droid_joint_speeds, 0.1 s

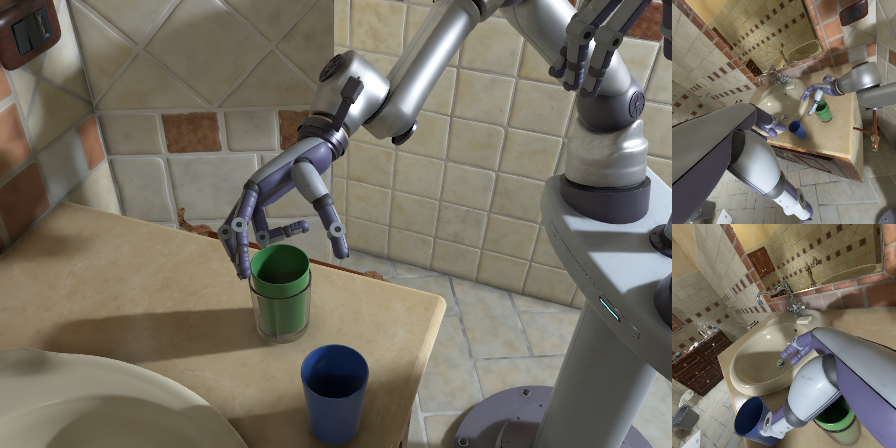R joints -23 45 87 -74 -13 121, 667 134 1068, 2 88 -47, 100 -5 -5, 95, tips 16 -5 137, 28 107 138, 6 107 138, -11 31 88. L joints -54 -2 83 -44 92 51, 347 183 1297, 0 0 -100, -99 -14 0, 106, tips 17 12 136, 28 -115 137, 6 -116 138, -18 -116 134. Camera 762 684 1592, -20 -73 -65, -97 25 1

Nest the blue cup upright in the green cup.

[-0.30, 0.06, -0.14, -0.24, 0.71, 0.33, 0.09, 0.000, 0.000, 0.000, 0.000, 0.000, 0.000, 0.000, 0.000, 0.000, 0.000, 0.000, 0.000, 0.00, 0.00, 0.00, 0.00, 0.00, 0.00, 0.00, 0.000, 0.000, 0.000, 0.000, 0.000, 0.000, 0.000, 0.000, 0.000, 0.000, 0.000, 0.000]
